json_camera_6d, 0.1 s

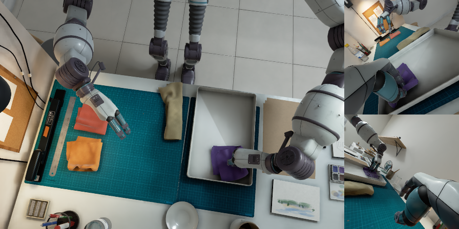R -191 45 946, 31 64 70, 54 49 -68, 50, tips 21 23 153, 30 93 155, 6 93 155. L 269 181 995, 4 30 95, 99 10 -8, 0, tips 23 -48 153, 30 -69 155, 6 -68 154. Base. Camera 1038, 1 -29 -96
{"right": {"position": [-0.191, 0.045, 0.946], "rotation": [0.781, -0.593, 0.196, 0.542, 0.490, -0.683], "gripper": 0.050, "thumb": [0.021, 0.023, 0.153], "index": [0.030, 0.093, 0.155], "middle": [0.006, 0.093, 0.155]}, "left": {"position": [0.269, 0.181, 0.995], "rotation": [0.121, -0.949, 0.292, 0.992, 0.102, -0.079], "gripper": 0.000, "thumb": [0.023, -0.048, 0.153], "index": [0.030, -0.069, 0.155], "middle": [0.006, -0.068, 0.154]}, "base": [0.000, 0.000, 0.000]}

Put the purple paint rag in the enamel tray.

{"right": {"position": [-0.191, 0.045, 0.946], "rotation": [0.781, -0.592, 0.196, 0.542, 0.490, -0.682], "gripper": 0.050, "thumb": [0.021, 0.022, 0.153], "index": [0.030, 0.093, 0.155], "middle": [0.006, 0.093, 0.155]}, "left": {"position": [0.266, 0.176, 0.997], "rotation": [0.133, -0.947, 0.293, 0.990, 0.117, -0.073], "gripper": 0.000, "thumb": [0.023, -0.064, 0.147], "index": [0.029, -0.057, 0.150], "middle": [0.006, -0.064, 0.152]}, "base": [0.000, 0.000, 0.000]}
